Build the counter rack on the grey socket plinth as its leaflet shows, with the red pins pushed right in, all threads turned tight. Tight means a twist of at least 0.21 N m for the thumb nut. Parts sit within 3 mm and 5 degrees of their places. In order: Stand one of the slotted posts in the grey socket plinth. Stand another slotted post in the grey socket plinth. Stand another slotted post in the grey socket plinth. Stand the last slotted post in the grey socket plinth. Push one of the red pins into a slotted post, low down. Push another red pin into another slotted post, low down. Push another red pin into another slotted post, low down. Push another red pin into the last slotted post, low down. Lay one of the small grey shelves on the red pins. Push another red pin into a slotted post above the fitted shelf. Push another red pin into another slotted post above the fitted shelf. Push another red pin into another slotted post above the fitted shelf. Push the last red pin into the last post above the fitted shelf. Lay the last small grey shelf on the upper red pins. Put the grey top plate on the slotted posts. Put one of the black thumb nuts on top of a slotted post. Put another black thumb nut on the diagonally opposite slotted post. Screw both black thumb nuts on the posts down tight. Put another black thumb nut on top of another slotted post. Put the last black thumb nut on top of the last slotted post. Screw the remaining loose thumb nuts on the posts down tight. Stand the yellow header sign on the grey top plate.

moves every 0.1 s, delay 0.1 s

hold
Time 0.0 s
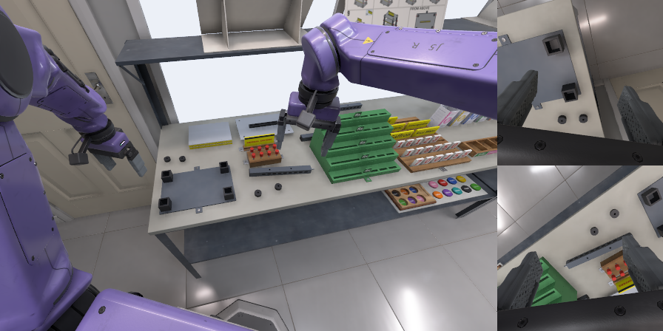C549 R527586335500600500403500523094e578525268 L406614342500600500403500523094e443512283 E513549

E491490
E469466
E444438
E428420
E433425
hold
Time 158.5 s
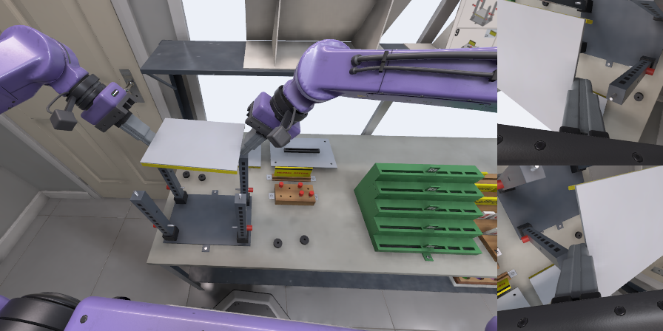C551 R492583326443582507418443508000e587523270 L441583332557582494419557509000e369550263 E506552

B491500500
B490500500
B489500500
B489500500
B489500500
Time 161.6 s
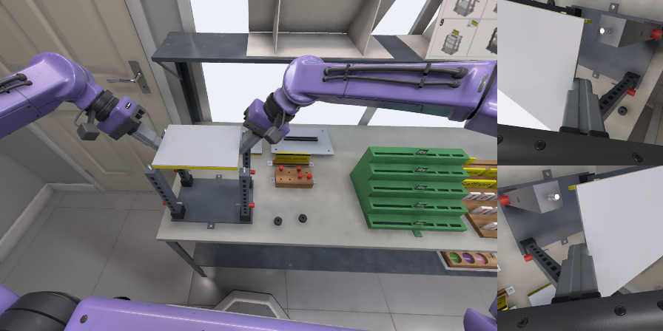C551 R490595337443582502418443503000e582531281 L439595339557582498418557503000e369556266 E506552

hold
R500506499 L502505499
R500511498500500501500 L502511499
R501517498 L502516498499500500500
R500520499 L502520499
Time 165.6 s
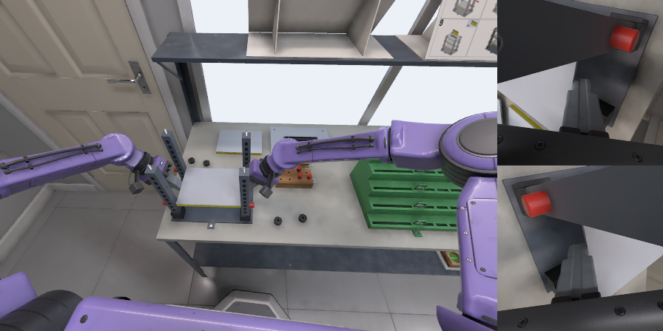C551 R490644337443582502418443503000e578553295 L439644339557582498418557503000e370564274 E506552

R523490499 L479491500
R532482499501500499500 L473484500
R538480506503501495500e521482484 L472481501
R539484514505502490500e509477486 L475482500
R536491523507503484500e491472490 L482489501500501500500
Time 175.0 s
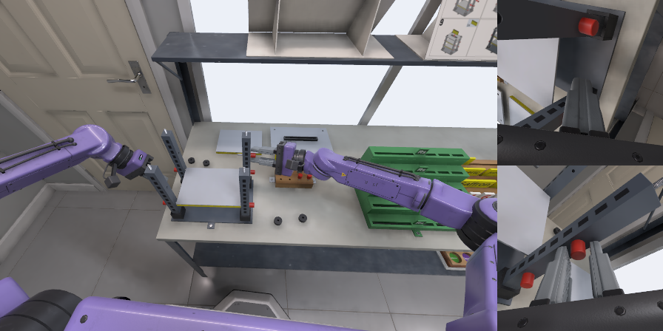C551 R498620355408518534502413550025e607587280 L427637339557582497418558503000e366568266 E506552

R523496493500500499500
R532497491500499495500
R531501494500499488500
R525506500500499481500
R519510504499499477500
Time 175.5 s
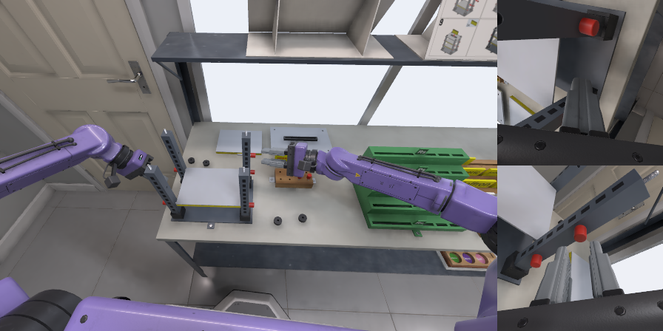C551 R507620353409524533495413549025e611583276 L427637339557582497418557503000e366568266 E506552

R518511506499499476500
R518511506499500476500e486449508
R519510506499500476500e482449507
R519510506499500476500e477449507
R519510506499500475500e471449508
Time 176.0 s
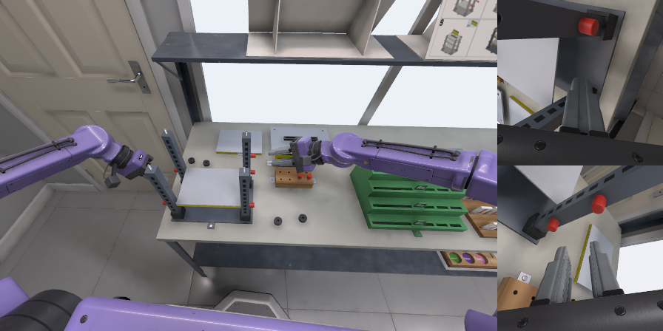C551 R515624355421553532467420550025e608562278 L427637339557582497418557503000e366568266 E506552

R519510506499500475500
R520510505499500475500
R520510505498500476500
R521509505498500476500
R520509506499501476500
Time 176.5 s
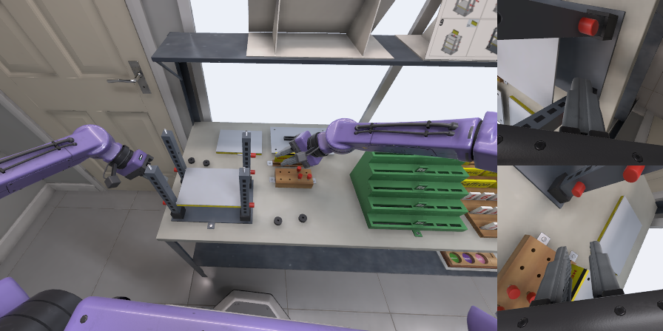C551 R523628357444577531442437552025e596543281 L427637339557582497418557503000e366568266 E506552

R520509506499501475500
R520508505500501475500
R521507505499500476500
R521507505499500476500
R521508505499500476500
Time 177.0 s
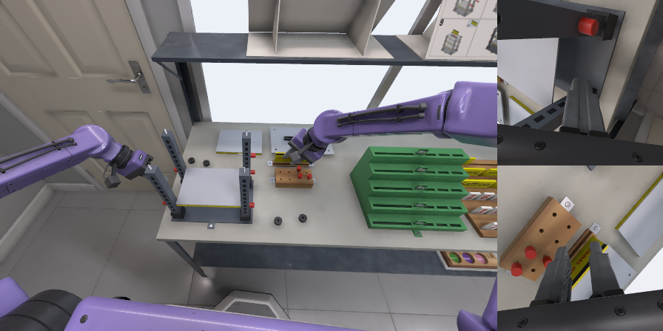C551 R532632360473591530425461553025e577531283 L427637339557582497418558503000e366568266 E506552

R521507506500501476500
R520506505500501476500
R520505505500500476500
R518504505500500478500
R515504504500500482500
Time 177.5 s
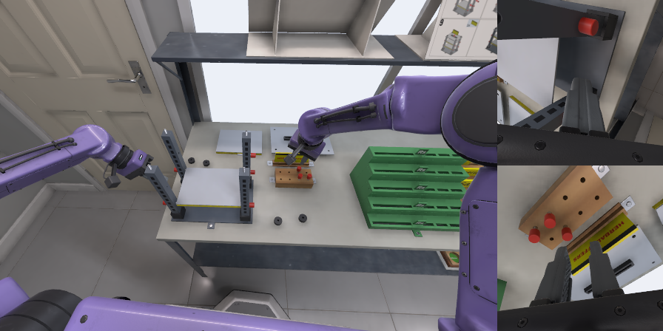C551 R541634362505595529416488554025e556527284 L427637339557582497418557503000e366568266 E506552

R510503503500500488500
hold
hold
R501500499500500499500
hold
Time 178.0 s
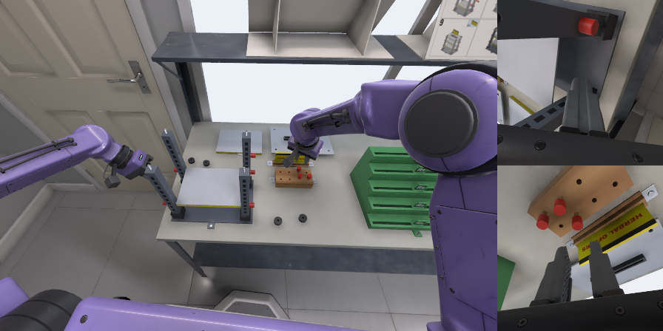C551 R544635363518594529416500554025e546529284 L427637339557582497418558503000e366568266 E506552

hold
R501511502
R502522504
R503533505499501500500
R503536505e499524517
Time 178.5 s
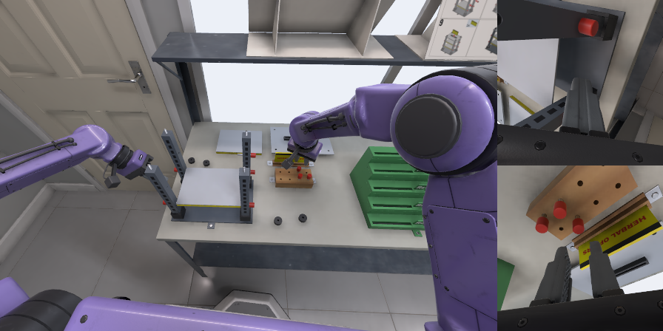C551 R544639364519594529416500554025e546531286 L427637339557582497418558503000e366568266 E506552

R503532505
R503526503
R502515502
hold
hold
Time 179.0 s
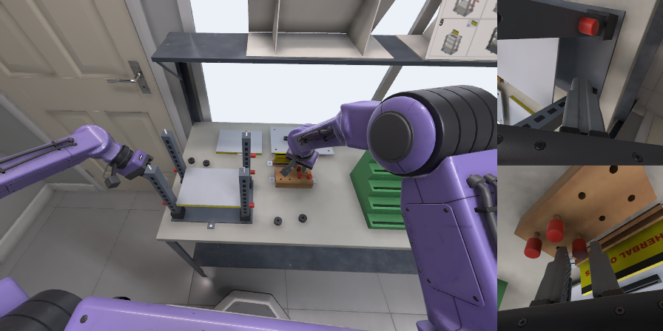C551 R545650365519594528416501554025e545539291 L427637339557582497418558503000e366568266 E506552

R500501500500500500476
hold
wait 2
R500498500
R500488500
R500475500
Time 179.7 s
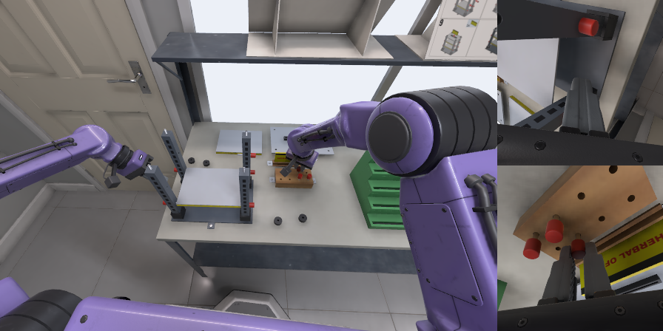C551 R545650365519594528416500554015e545539291 L427637339557582497418558503000e366568266 E506552

R500467500
R500467499
R500478499
R500488500
hold
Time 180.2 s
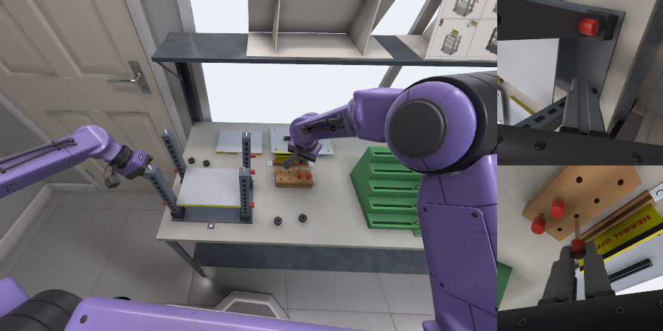C551 R545640365519594529416500554015e547533287 L427637339557582497418558503000e366568266 E506552

hold
hold
hold
R495499497500501505500
R489498494499502511500
R484497489498504517500
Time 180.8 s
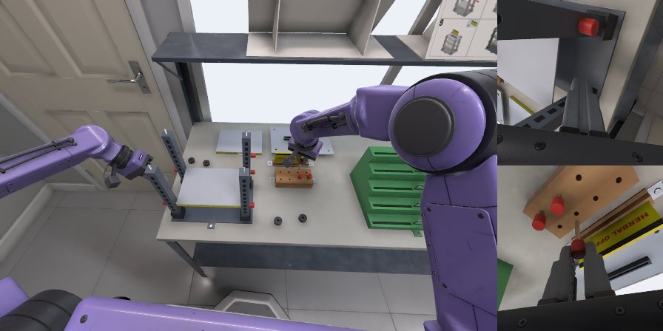C551 R545639365518594528416500555015e547532287 L427637339557582497418558503000e366568266 E506552

R482496485497505521500
R481495481496505523500
R482493479496505523500
R483493477495505523500
R484492476495506523500
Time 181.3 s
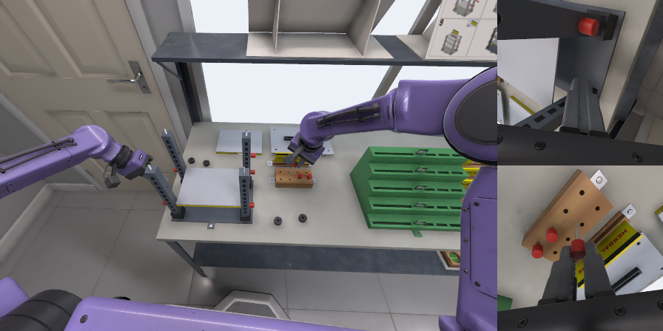C551 R538637359494597525423480560015e561529285 L427637339558582497418558503000e366568266 E506552

R484492475495506523500
R484492475495506523500
R484492475495506523500e551512489
R484491475494506523500
R484491475494505523500
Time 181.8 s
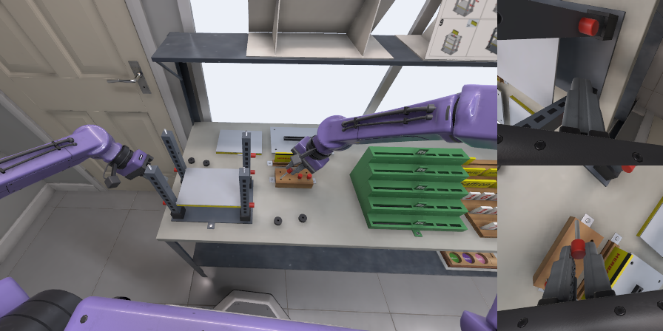C551 R531634349465591520438461568015e580530281 L427637339558582497418558503000e366568266 E506552

R484491476494505523500
R484490477494505523500
R484490477494506523500
R484490476494506523500
R485490476494505523500
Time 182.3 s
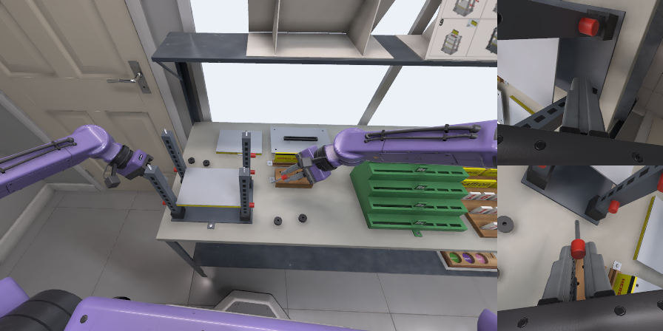C551 R524630339439577517458450576015e599538275 L427637339558582497418558503000e366568266 E506552

R485489477494505523500
R486488477494505523500
R486488477494505523500
R487488477495505522500
R487489477495505522500
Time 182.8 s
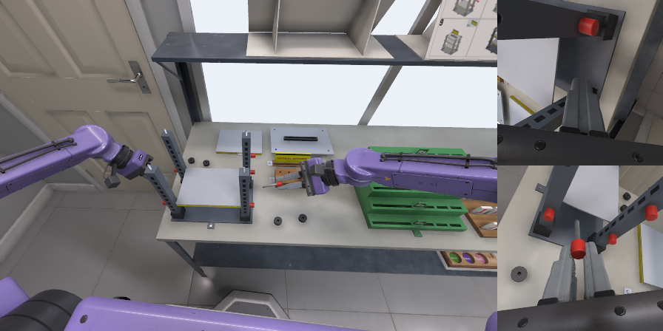C551 R518626330419555517481447583015e613553268 L427637339557582497418558503000e366568266 E506552

R488489479495504521500
R486491483496503518500
R485493488497502513500
R488496493498502508500
hold
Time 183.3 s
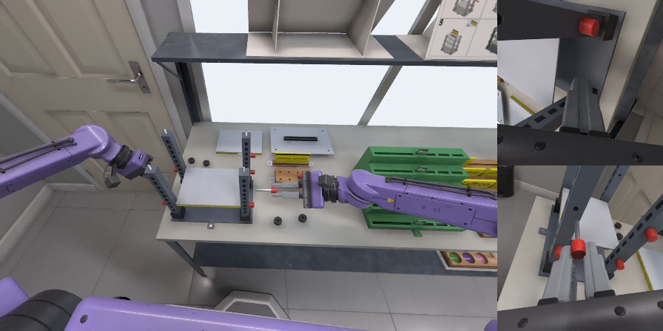C551 R512622322407533519500449586015e621568262 L427637339557582497418557503000e366568266 E506552

hold
hold
hold
R494499500500499500500
R489499501
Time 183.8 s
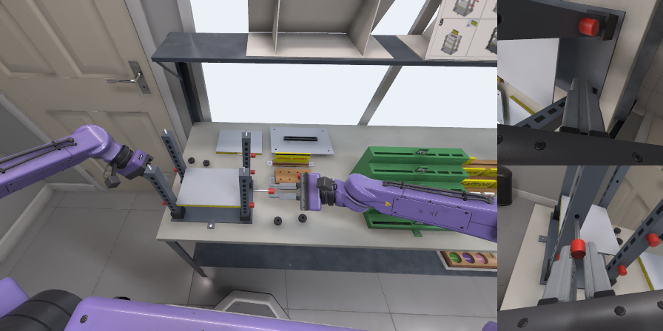C551 R511621321407530520503450587015e621570262 L427637339557582497418558503000e366568266 E506552

R483499501
R481500501
R478500501
R477500501
R476500501
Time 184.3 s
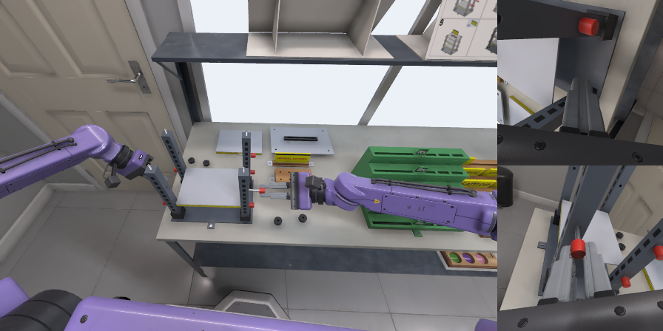C551 R503621322406530519502451587015e619570267 L427637339557582497418557503000e366568266 E506552

R478500501
R485500500
hold
hold
hold
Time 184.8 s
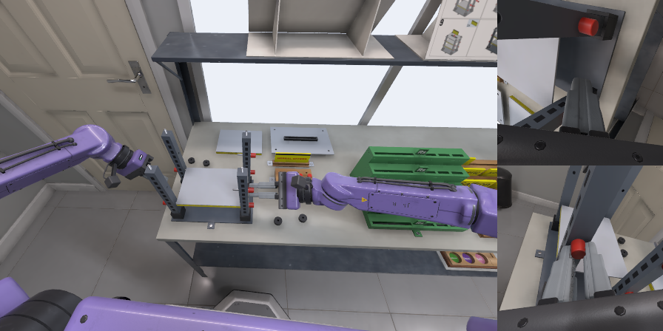C551 R497621322407530520502450587015e615572272 L427637339557582497418558503000e366568266 E506552

hold
hold
R501500500
R502500500500500500510
R503500500
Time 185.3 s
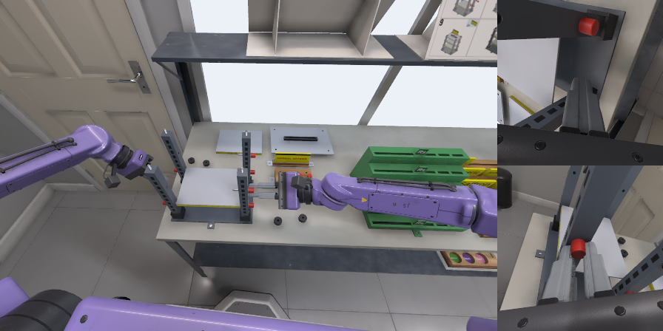C551 R497621322407530519502450587015e615572272 L427637339557582497418558503000e366568266 E506552

hold
hold
R503499500 L497500500
R514495497 L484500502
R529490495 L467500503
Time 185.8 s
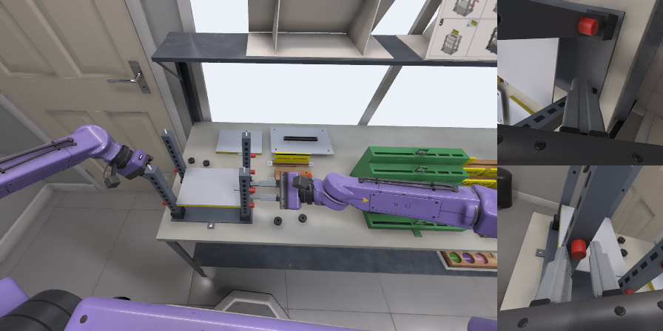C551 R498621322406530519502450587025e615572272 L427637339557582497418558503000e366568266 E506552

R545484494 L450499505
R555480495e524484453 L442499505
R560477497e522488449 L446499505
R561476498500499500500e520495447 L457500504
R561476498 L474501503
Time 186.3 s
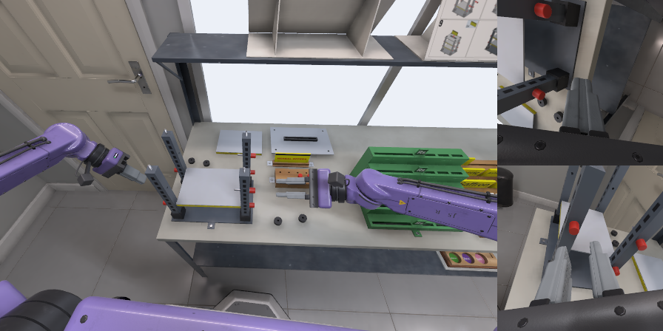C551 R517614320407530520503450587025e624566257 L407637342558582498419558504000e365571263 E506552

R559477498 L487500502
R550481498
R539485499
R523491500 L500500500
R511496500
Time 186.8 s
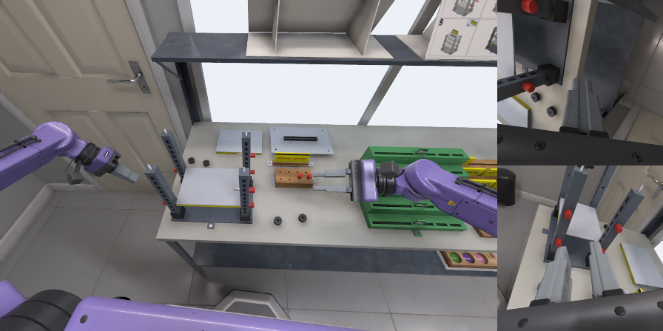C551 R538606319406529520502450587025e629569238 L402637342558582497418558504000e364571263 E506552

hold
hold
hold
B501500500
B508500502
B522500505
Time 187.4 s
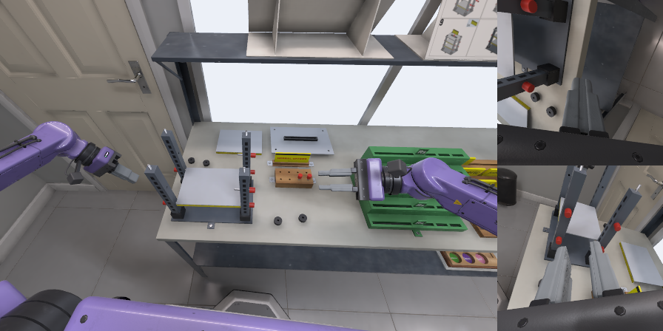C551 R540605319406530519502450587025e629570236 L402637342557582497418558504000e365571262 E506552

B538500509
B551501511
B559501513
B561501514
B558501512
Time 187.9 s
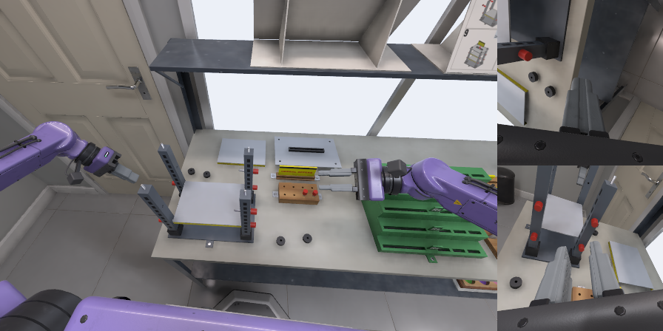C551 R540605319406530519502450587025e629570236 L402637342557582497418557503000e364571262 E506552

B550501511
B538500508
B522500504
hold
hold
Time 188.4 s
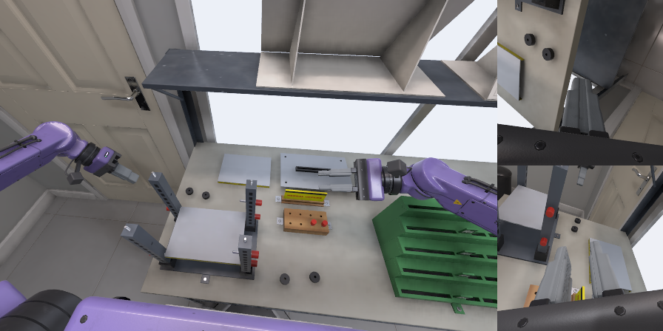C552 R540605319406530519502451587025e629570234 L402637341557582497418558503000e365571261 E506552

hold
hold
hold
R511494501 L514494499502504500525
R523486497 L529485495504509500500
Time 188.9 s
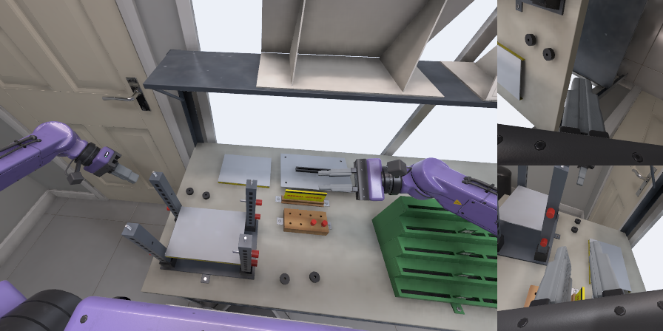C551 R540605319406530519502450587025e629570236 L402637342557582497418558503000e365571262 E506552

R536477495 L547476492506514500500
R544474494 L556472491507517500500
R548473496 L561471491507518500500
R546474496 L562471492508519499500
R538477496 L563471492508519499500
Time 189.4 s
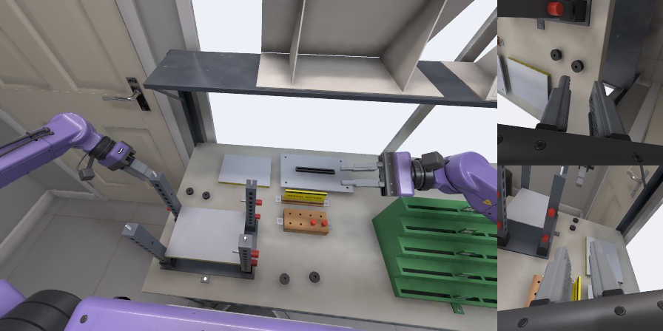C551 R553597318406529520502450587025e629578227 L419629340556582493420556522025e365568264 E506552

R529482497 L563472491507520499500
R517489498 L564474491507520500500
R509495500 L564476491506519500500e522472530
L565478492507519500500e525473531
L565479491507519500500e529474532
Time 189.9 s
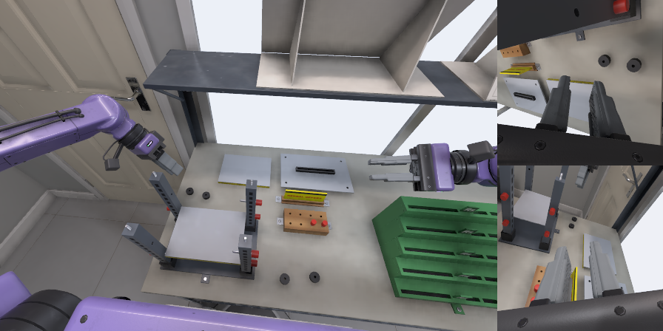C551 R565590316406530519502450587025e629581223 L445617336553583487430552549025e372556274 E506552

L566480491507519500500e533474533
R500500499 L566482491507518501500e537475533
L567485491507518501500
L567488491507518502500
L568491490507517502500
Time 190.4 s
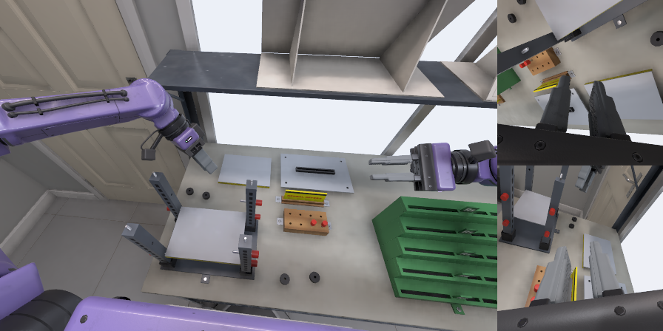C551 R565590316406530519502450587025e629581223 L472610332548586481445546570025e385546287 E506552

L568493489508517502500
L568496488508517501500e553488526
L568498488508517502500e555492524
L568502488508517502500
L567506487509516502500
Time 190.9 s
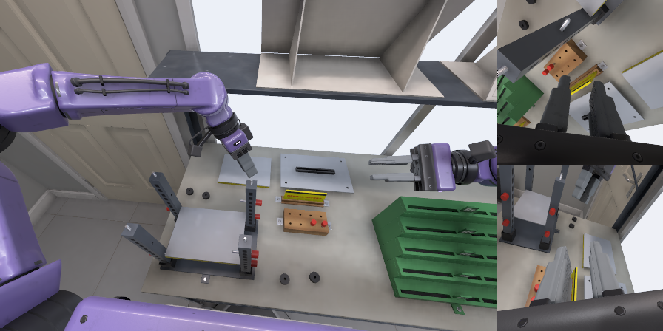C551 R565590316406530519502450587025e629581223 L500607327539590479464536586025e407538298 E506552

L567511486509516502500
L565515485510516501500
L564520484511516501500e561506508
L562525483511515500500e559510505
L558532481512514499500e556513503
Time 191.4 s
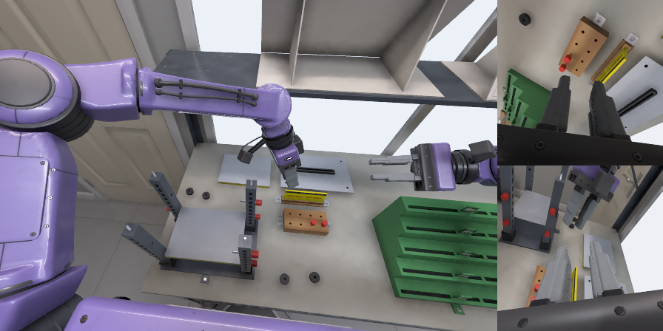C551 R565590316406530519502450587025e629581223 L526612321531593483484523596025e433538304 E506552

L554537480512514498500
L549542479512513497500
L543545480511512496500
L534541483510510495500
L525533487508507495500
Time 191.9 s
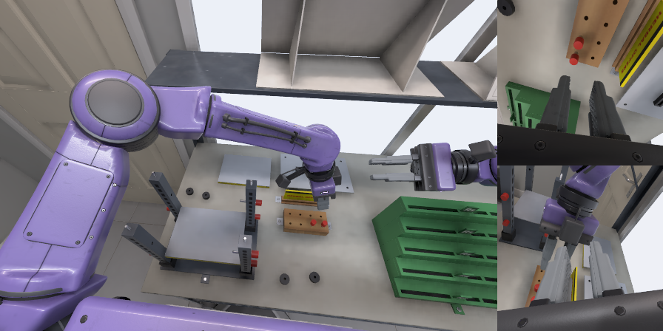C551 R565590316406530519502450587025e629581223 L548627313530595491504508600025e455544304 E506552

L515520492505504496500
hold
hold
hold
hold
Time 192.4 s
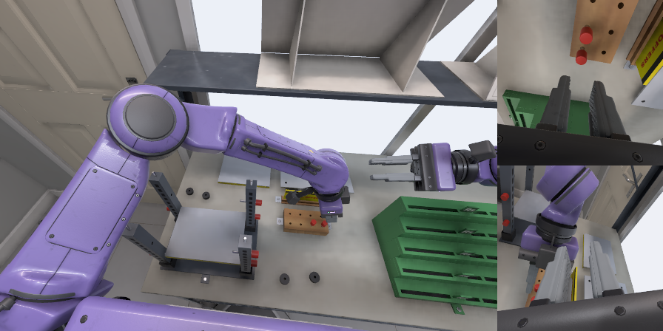C551 R565590316406530519502450587025e629581223 L555636309534594496511501599025e461547303 E506552

L501511500
L502521499501500500500
L504532498e511518502
L505534498
L505532498
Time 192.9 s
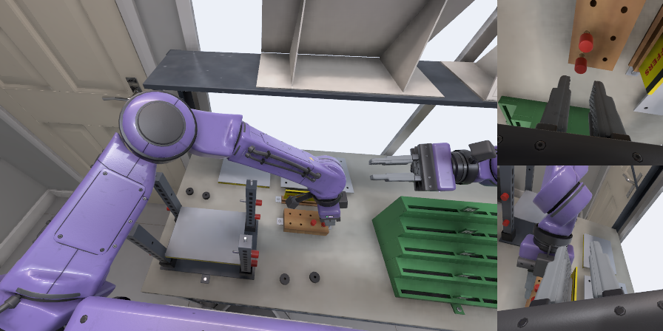C551 R565590316406530519502450587025e629581223 L556642309534594496511500599025e463549303 E506552

L504525499
L502515499
L501507500
hold
L500500500500501500475
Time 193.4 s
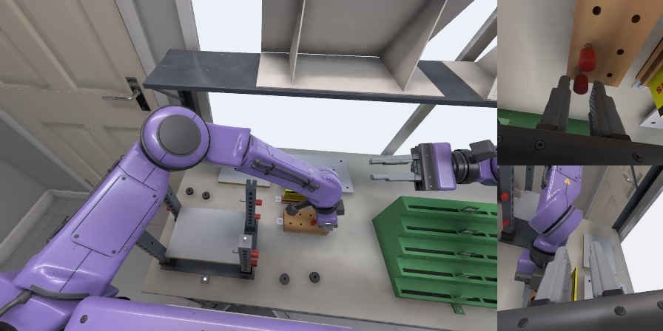C551 R565590316406530519502450587025e629581223 L557650309534594496511500599025e467555304 E506552

hold
hold
hold
L500498500
L500487500
L500475500
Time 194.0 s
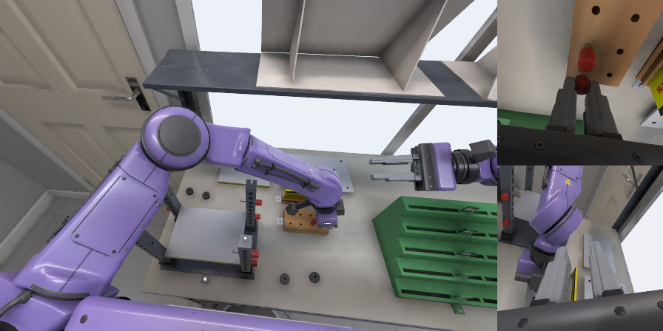C551 R565590316406530519502450587025e629581223 L557650309534594496512500599015e467555304 E506552

L499467500
L499468500
L499478500
L500488499
hold
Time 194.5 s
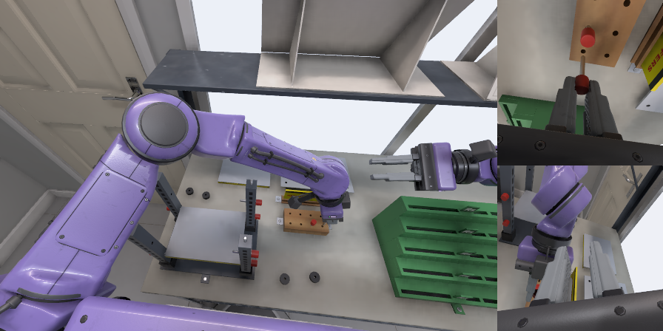C551 R565590316406530519502450587025e629581223 L557639309534594496512500599015e464549303 E506552

hold
L500500500
hold
L496493503
L489480508498499500500
L479466515497499500500e471489508
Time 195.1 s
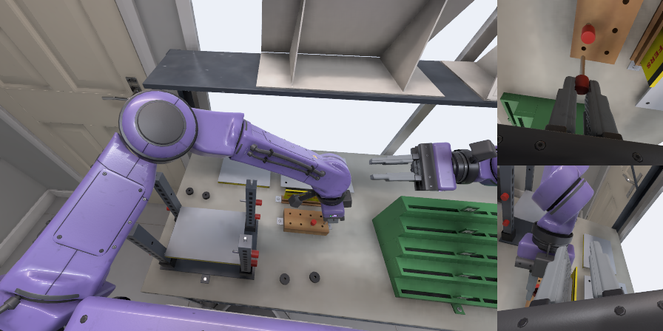C551 R565590316406530519502450587025e629581223 L557638309534594496512500599015e464548303 E506552

L470455520495499500500e460487509
L462451522494499499500e452487509
L457451522494499498500e447487506
L453453521494499496500e441489504
L450457520494498494500e437493502
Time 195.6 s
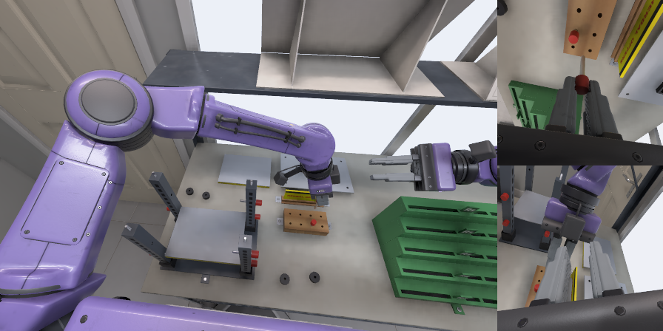C551 R565590316406530519502450587025e629581223 L545622316535593491510506599015e448543306 E506552

L446461519494498493500e433498499
L443466518494497491500
L440469516494497490500
L439473514494496488500
L437477512494495487500
